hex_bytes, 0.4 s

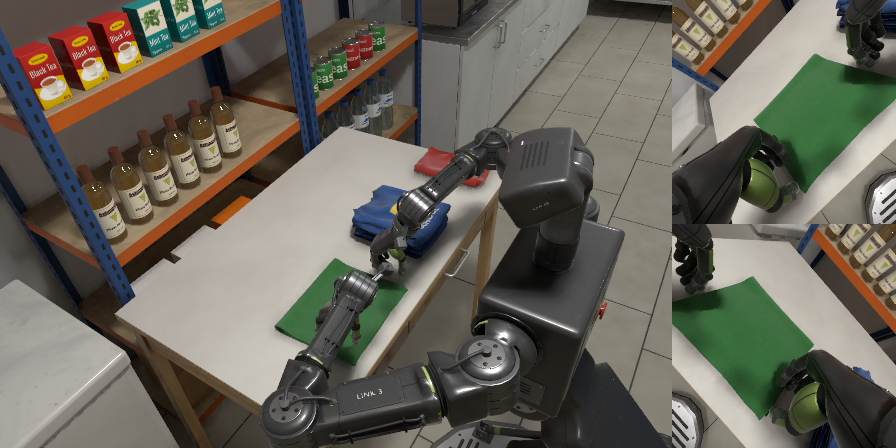R 52 971 957, 19 98 -7, -91 21 35, 28, tips 15 25 125, 21 68 125, 4 68 125, -12 69 122, -28 71 109. L -67 972 759, 13 98 -14, 70 -19 -68, 29, tips 15 -25 124, 21 -68 125, 4 -69 125, -12 -69 121, -27 -71 109. Base. Camera 1872, -6 64 77, 100 10 0

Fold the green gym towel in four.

7807A163C6C57C361FB4C8008008008008008008008008008008008008008008008E48DB6C18EC7BBA2BB34800800800800800800800800800800800800800800800800800800
